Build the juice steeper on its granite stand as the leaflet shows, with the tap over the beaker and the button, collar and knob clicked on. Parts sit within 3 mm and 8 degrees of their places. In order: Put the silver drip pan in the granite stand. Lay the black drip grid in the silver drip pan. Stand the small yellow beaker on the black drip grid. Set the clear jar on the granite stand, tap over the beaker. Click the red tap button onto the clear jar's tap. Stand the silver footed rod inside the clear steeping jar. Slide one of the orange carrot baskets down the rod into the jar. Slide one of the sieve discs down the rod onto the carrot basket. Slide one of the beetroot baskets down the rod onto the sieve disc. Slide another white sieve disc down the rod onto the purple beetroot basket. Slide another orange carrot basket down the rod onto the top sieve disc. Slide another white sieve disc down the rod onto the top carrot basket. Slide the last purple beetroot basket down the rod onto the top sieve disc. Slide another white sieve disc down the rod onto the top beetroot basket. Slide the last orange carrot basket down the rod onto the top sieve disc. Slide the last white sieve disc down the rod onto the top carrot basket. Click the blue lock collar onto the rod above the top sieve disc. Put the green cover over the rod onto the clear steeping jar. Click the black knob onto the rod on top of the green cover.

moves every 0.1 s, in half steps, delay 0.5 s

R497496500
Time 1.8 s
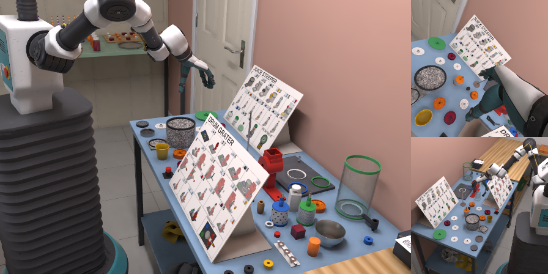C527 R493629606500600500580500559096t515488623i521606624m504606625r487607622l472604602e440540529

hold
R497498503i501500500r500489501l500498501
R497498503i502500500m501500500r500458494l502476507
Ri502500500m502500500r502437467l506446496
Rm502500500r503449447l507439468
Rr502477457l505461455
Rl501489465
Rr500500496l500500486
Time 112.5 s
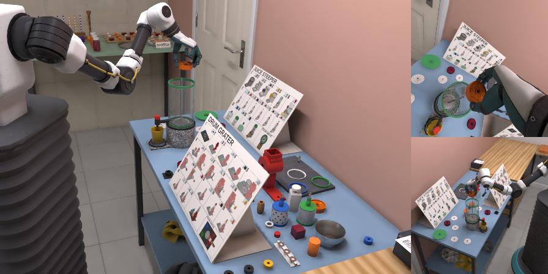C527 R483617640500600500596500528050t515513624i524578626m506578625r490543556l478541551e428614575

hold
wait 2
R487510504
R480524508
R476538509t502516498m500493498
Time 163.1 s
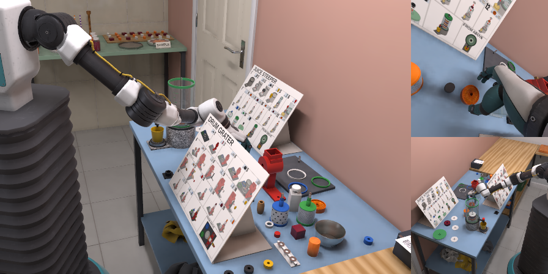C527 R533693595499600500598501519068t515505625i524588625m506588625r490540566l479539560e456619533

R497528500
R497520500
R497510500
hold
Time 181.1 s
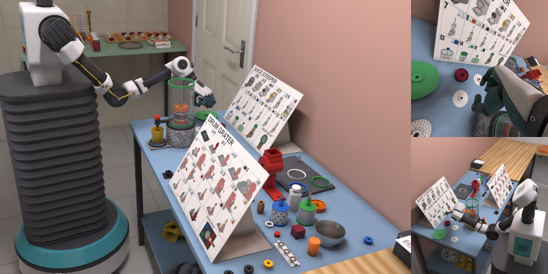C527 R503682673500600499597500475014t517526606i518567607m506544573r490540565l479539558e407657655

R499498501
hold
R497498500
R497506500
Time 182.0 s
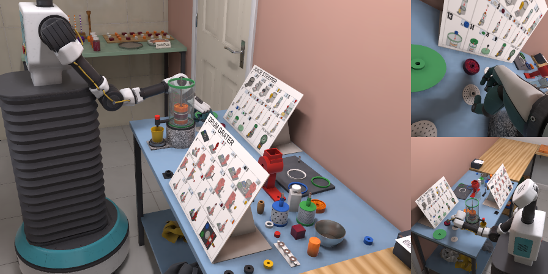C527 R502698673500600500597500476016t517525606i517569607m506543574r490540566l479539560e403660653

R497512500
R497502500500500500500
hold
hold
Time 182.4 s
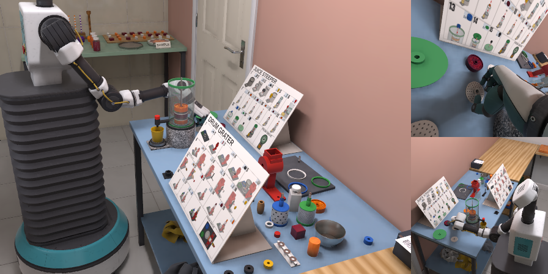C527 R501704673500600500597500476016t517525606i517569607m506543574r490540566l479539560e402661652

Rt501502500i500499501
Rt501504500i500496501
hold
Rt500503501i500496501
Rt500498500i501496500
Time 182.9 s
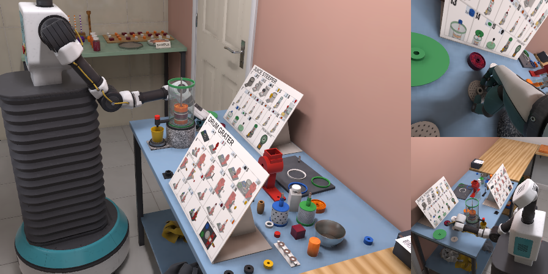C527 R501707673500600500597500476016t517525606i517568607m506543574r490540566l479539560e402661652

Ri501496500
Ri501496501
Ri500496501
Ri500496501
Ri500496500
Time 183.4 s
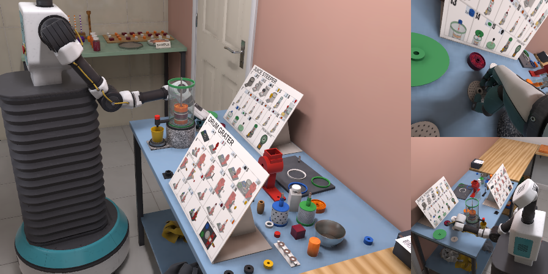C527 R502707673500600500597500476010t518528606i518564607m506543574r490540566l479539560e402661652

Ri500496500
Ri500496500
Rt500502500i500500501
Rt500504499i500499499m500500498r500500498l500500498
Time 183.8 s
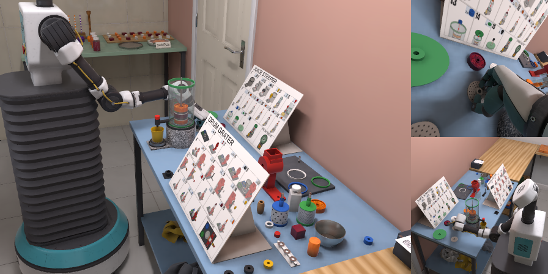C527 R502707673500600500597500476010t517526606i519559608m506543574r490540566l479539560e402661652

Rt500505498i501498498m500500497r500500497l501500497
Rm500500497r500500497
R497498500t500504498i501495498m500500497r500500497l501501497
R497484500m500500497r500500497
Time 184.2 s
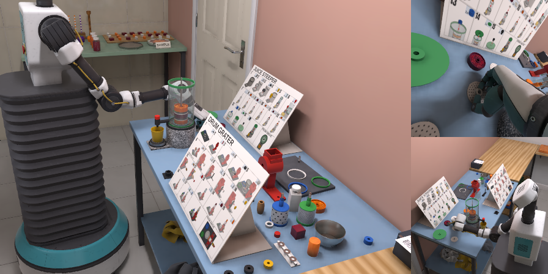C527 R502707673500600500597500476008t517526606i519555607m506543574r490540566l479539560e402661652

R499466501
R498438507500494500500t500502499m500500497r500500497l500500498
R497416514500488500500
R497396517500480500500m500500497r500501497l500501498
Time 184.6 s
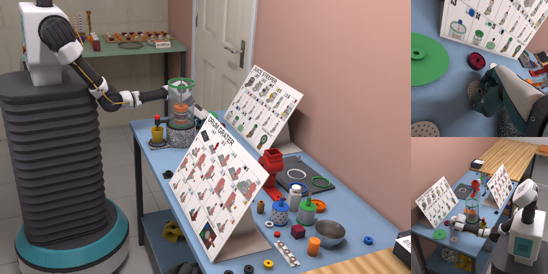C527 R501707673500600500597500476006t518528606i519556607m506543571r490540563l479539557e402661652

R497386517500472500500
R500382511500466500500t499502498m500500497r500501498l500501498
R501378504500460500500
R500380492500454500500
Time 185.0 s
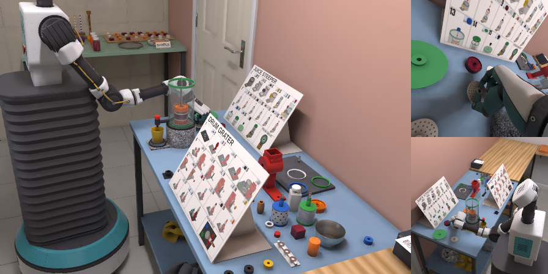C527 R501699674500600500598500479006t518529607i519557608m506544568r490540560l479540554e402661652

R499382479500450500500m500501499r500501499l500501499
R498386466500448500500
R494392456500446500500
R488400447499444501500r499501499
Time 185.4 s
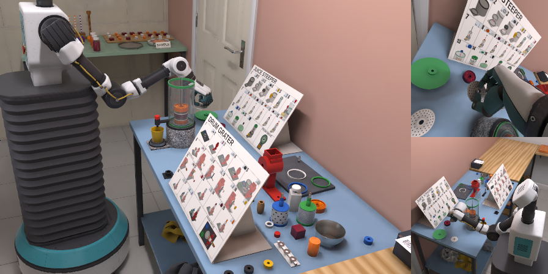C527 R502676677500600500600500499006t518529607i519557608m506544565r490541557l478541552e406658655

R483410442499442501500
R474418439501442501500
R467424437501442501500
R462430440501444501500
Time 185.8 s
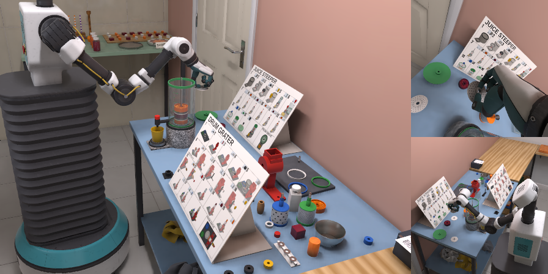C527 R502652671500600500594500535006t518529606i519557608m506544563r490542556l478542551e417652649

R456436443501444501500
R450444451501448501500
R448456458500452503500
R457476472500462503500
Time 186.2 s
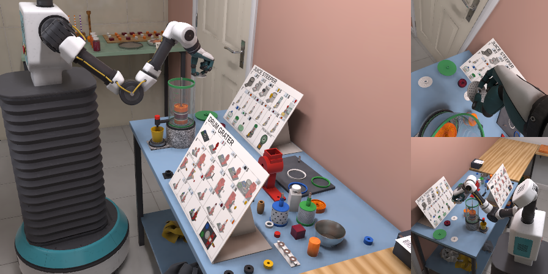C527 R498635659500600499572500570006t518529606i519557608m506545563r490543556l478542551e429644629

R471496484503474503500
R483506494503486503500
hold
hold
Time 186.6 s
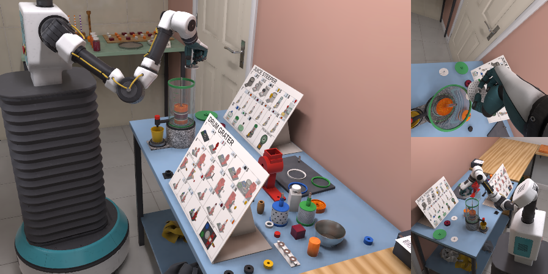C527 R489623648501600499539500592006t518529606i519557608m506545563r490543556l478542551e434634605

R489514497503502500500
R479530493
R476542490504500499500
R483542494
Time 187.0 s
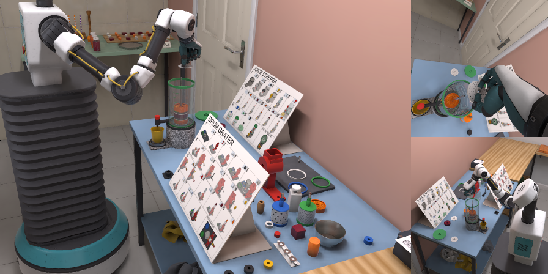C527 R484622644500600500523500597006t518529606i519557608m506545563r490543556l478542551e432629594

R490536498
R496530504
R499532504
R499538501
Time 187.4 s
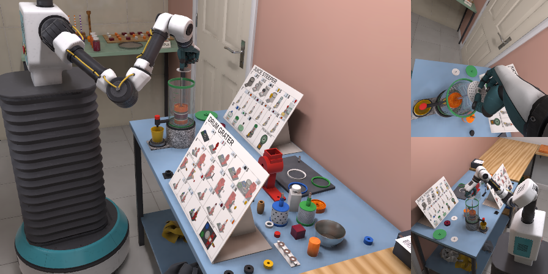C527 R482626643500600501524499597006t518529606i519557608m506545563r490543556l478542551e429630589

R499538501
R497534500t500501499i501495497
R497520503t500501500i500498499
R499506501t500499500i500501500
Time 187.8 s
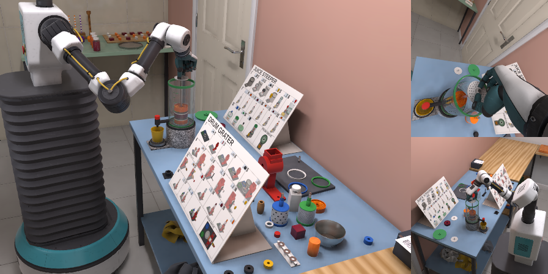C527 R480635643500600502524498597006t518529606i519557608m506545563r490543556l478542551e423631581

Rt500496500i500503500
Rt499495500i499505500
Rt499496500
Rt500501500i499507500m500499505r500498503l500499501
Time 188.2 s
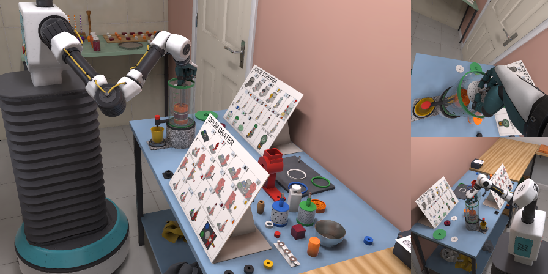C527 R480643643500600502524498597006t518529606i519557608m506545563r490543556l478542551e420634580

Rt500503500m500499507r500498506l501498505
Rm500499507r500499505l500498504
Ri500501500m500500506r500500503l501498506
R497494503r500500502
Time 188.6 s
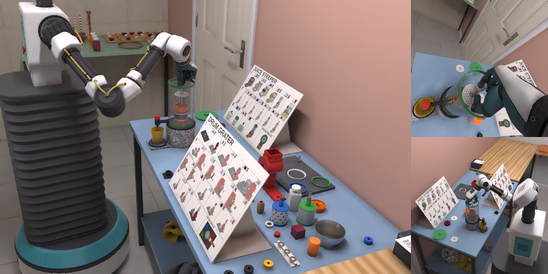C527 R481643643500600502524498597013t517525607i518561608m506545563r490543556l478542551e419634580

R496482501m500500503r500500502l501500504
R496466501r500500502
R499450501r500500502
R499442501r500500502
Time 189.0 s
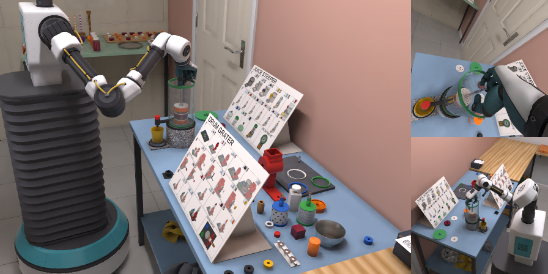C527 R481643643500600502524498597013t517527607i518567608m506543570r490541561l478540555e419634580

R499448501
R499460501r500500501
R497478503
R496490501
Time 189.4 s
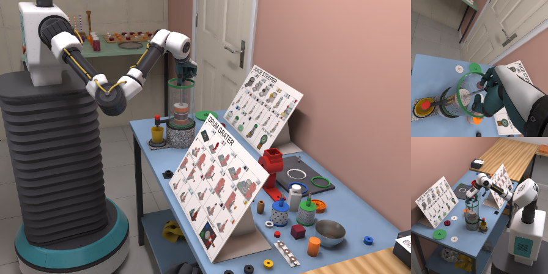C527 R480639643501600502524498597012t517527607i518567608m506543574r490541564l479539559e420633580

hold
hold
hold
Rt501498504i499504505m500500504
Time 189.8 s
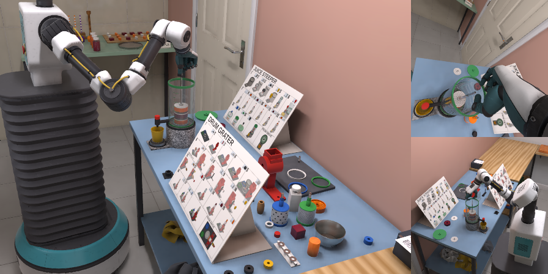C527 R481630643501600502524498597012t517527607i518567608m506543574r490541565l479539560e424630582

Rt501488514i500516515m499504522
Rt501474517i503529516m498525542
Rt499466511i505532509m499549543
Rt499473503i506521501m501557527
Rt497486499i504509499m502537508
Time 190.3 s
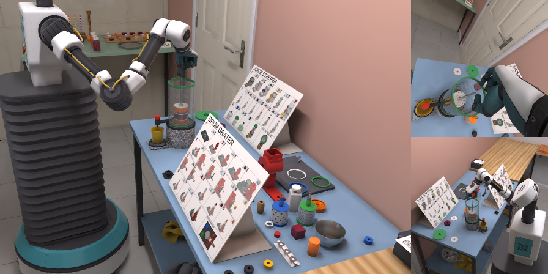C527 R480630643500600502524498597013t517527607i518567608m506543574r490541565l479539560e425630582

Rt498495499m501519501
Ri501503499
hold
R500494503500502500500t500505501i500494501m500494500
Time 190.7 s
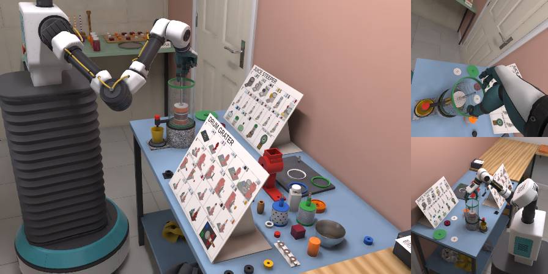C527 R481630643500600502524498597077t518497624i521601625m504577622r490541565l479539560e425630582

R514488506500506500500t500511501i500488501m500488500
R532482511500512500500t500515501i500489500m500489500
R559482518500522500500t500512500i500494499m500489500
R579486527499532499500t499504500m500495500
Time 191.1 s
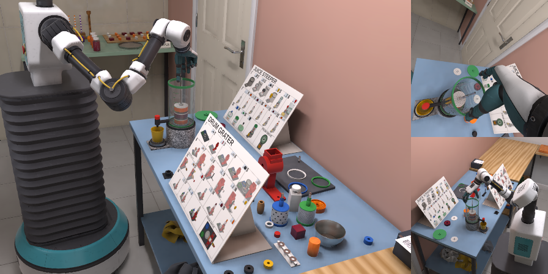C527 R481630643500600502524498597096t515488623i524605625m506606626r490541565l479539560e425630582

R588494540499542499500t499502500i500496500m500495500
R590502550499548499500t500505500i500498500m500499500
R581514558499552499500t500502500i500497500m500498500
R567524564499554499500t500503500i501500500m500498500
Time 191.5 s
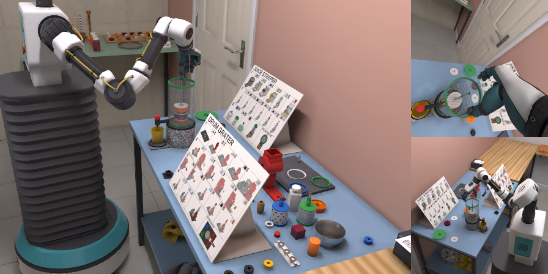C527 R485628644500600503530498595077t516501625i523592626m506594626r490541565l479539560e427631587

R552540569497556500500t500498500i500499500m500499500
R541552572497554500500
R528570570499552499500
R517582564497550497500
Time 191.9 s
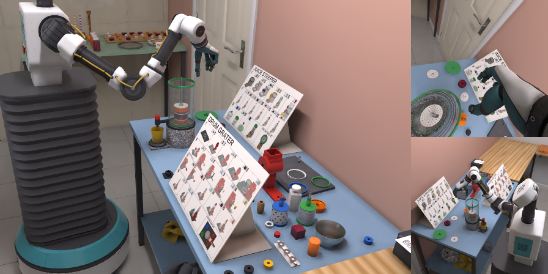C527 R504628652500600502557498582068t515506624i523589626m506589626r490541565l479539560e436634613

R510596557499544499500
R509600547499538499500
R509606533499532499500
R512606521499528499500
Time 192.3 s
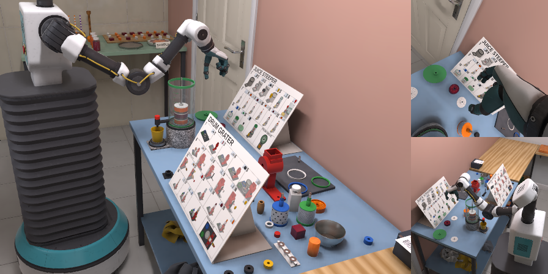C527 R514637667500600501583500556068t515506625i523589626m506588626r490541565l479539560e435636637

R517606512499522499500
R520606506500518500500
R520598500500512500500
R517586497501508499500
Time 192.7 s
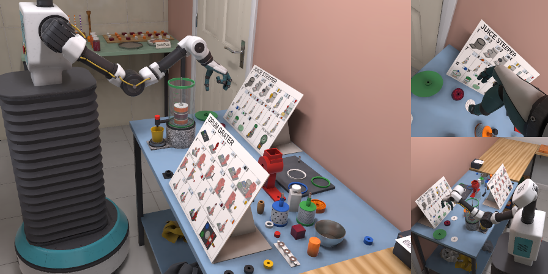C527 R517657677500600500596500528068t515505624i523589626m506588626r490541565l479539560e426642650

R509562497500506497500
R501544499
R499518501
hold
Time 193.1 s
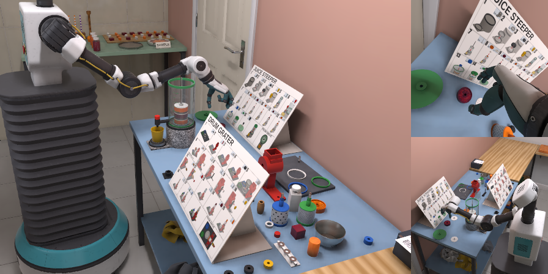C527 R521680680499600500599501514068t515505624i523589626m506588626r490541565l479539560e422645653

hold
hold
hold
hold
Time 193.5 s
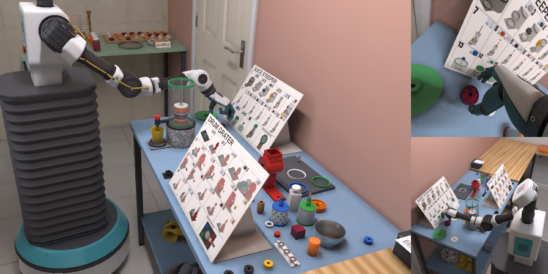C527 R523693679500600500599500511068t515505624i523589626m506588626r490541565l479539560e422645653

R497496497
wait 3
R497508503
R497522503
R496530501
R496530501
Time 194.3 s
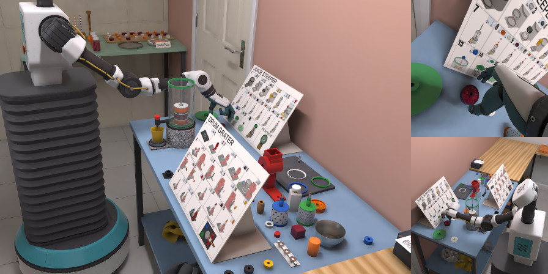C527 R523693679500600500599500511068t515505624i523589626m506588626r490541565l479539560e422645653

R496526501
R496520501
R499508501
hold
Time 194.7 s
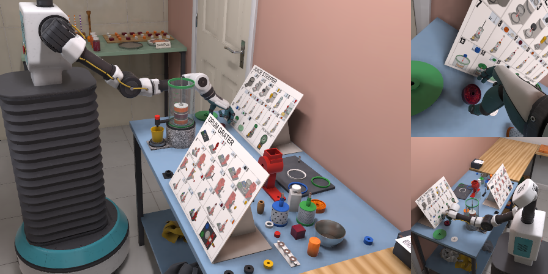C527 R523696679500600500599500511068t515505624i523589626m506588626r490541565l479539560e422645653

hold
hold
Rt500504500i500496500m500495500
hold
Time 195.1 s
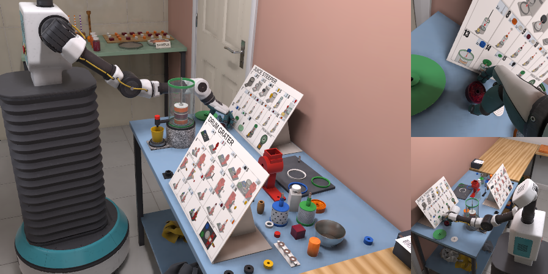C527 R523702679500600500599500511068t515505624i523589626m506588626r490541565l479539560e422645653

Rt500504500i500496500m500495500
Rt500504500i500496500m500495500
Rt500504500i500496500m500495500
R497496500t500504500i500496500m500495500
Rt500504500i500496500m501494500
Rt500499500i500495500m501500500
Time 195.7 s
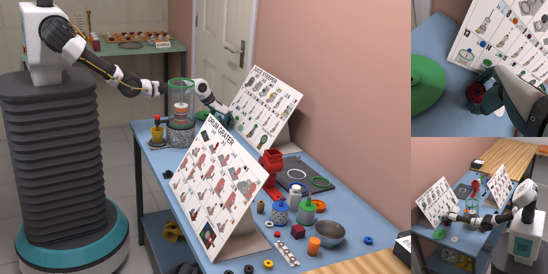C527 R523702679500600500599500511062t515508624i523586626m506584626r490541565l479539560e423645653

Ri500495500
Rt500504500i500499500m500497499
Rt501511499i500498499m500494498r500500499l500500498
Rt501517498i500496499m499492498r500500497
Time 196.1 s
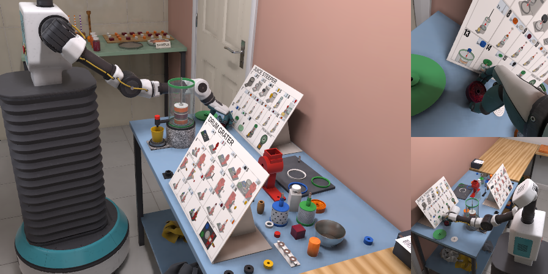C527 R523702679500600500599500511054t515511625i523581626m506579626r490541565l479539560e423645653

Rt501516498i499494499l501500497
Rt500516498i499492499m500491498r500500497
R497486500r500500497l501501498
R497468500l500500498
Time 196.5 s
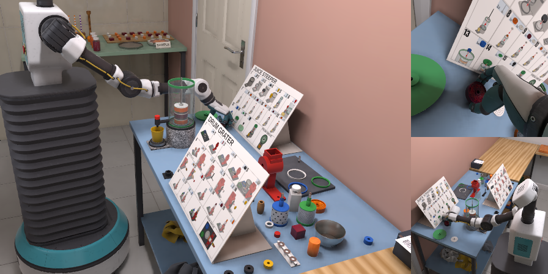C527 R523702679500600500599500511053t515510625i524578626m507578626r490541565l479539560e423645653

R496446501r500500497l500500498
R494426503500498500500
R491408503500496500500r500501497l500501498
R489394503500494500500
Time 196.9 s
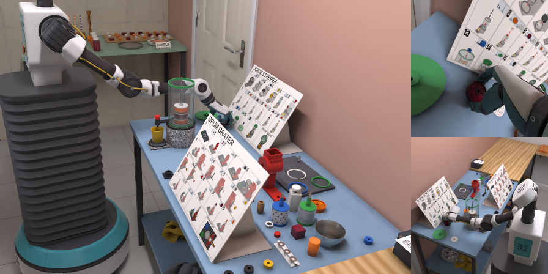C527 R523702679500600500599500511051t515512624i523578625m506578625r490541562l479540556e423645653

R486388503499492501500
R484384501499490501500r500501498l500501498
R483384497500488500500
R480386491500484500500
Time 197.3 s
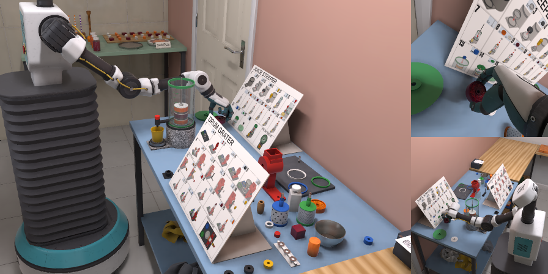C527 R523691679500600500599500512050t515512624i524578625m507578625r490541559l479540554e422646653

R478388483500480500500
R474390475500474500500
R468398461499466501500
R463410447499458501500
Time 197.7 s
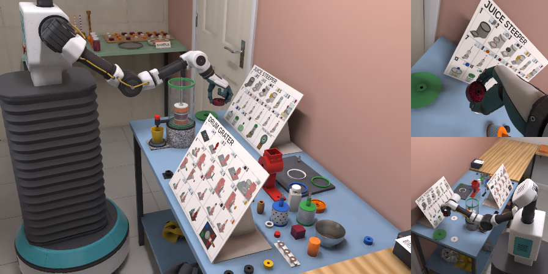C527 R520668680500600500598500517050t515512624i524578625m507578625r490542557l478541552e423644654

R457426436501452501500
R452442430501448501500
R446454430499446501500
R442460434499446501500
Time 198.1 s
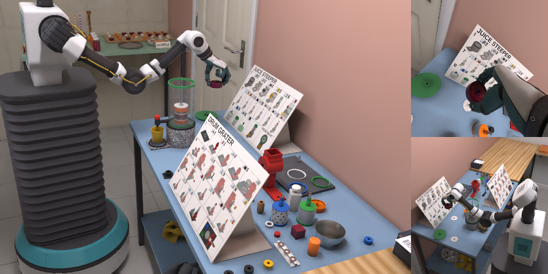C527 R516646675501600500594499533050t515512624i524578625m507578625r490542556l478542551e427640651

R435460441501446501500
R430458445501446501500
R427454453500448503500
R430454462500454503500
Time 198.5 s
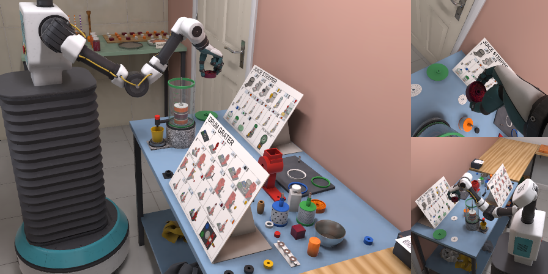C527 R507632662501600500578500563050t515512624i524578625m507578625r490542556l478542551e433638636

R440460475503462503500
R455474485503472503500
R472486494503484503500
hold
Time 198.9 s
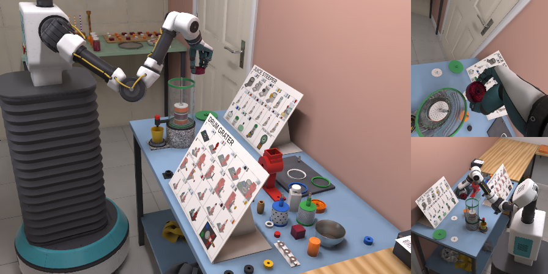C527 R494624649501600499548500588050t515512624i524578625m507578625r490542556l478542551e435635611

R496496501
hold
hold
R489510497
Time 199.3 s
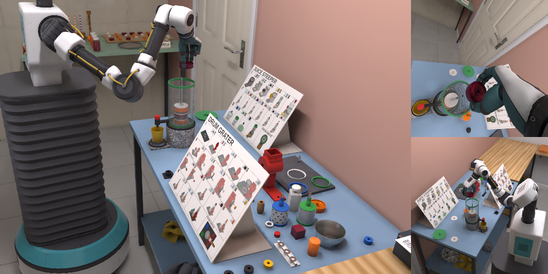C527 R483618644501600499525500597050t515512624i524578625m507578625r490542556l478542551e433628595

R480524494
R479536493
R483538494
R490534498
R496526501
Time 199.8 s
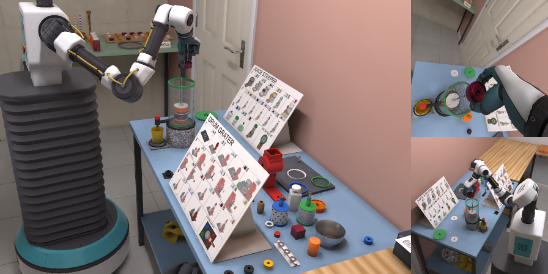C527 R483617644500600500524500597050t515512624i524578625m507578625r490542556l478542551e433627593

R497524503
R499526501
R499528501
R499526501t501511499i499495500m500493499r500501500
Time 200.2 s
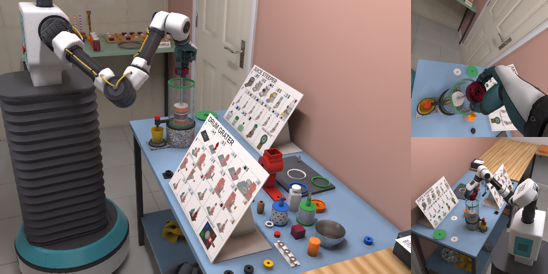C527 R480625642500600500524500597050t515512624i524578625m507578625r490542556l478542551e427628584

R497516503t500504500i500498500m500498500
Rt500499500i500501500m500501500r500499500
Rt500497500i500503500m500503500r500499500
R497496500t500496500i500505500m500505500
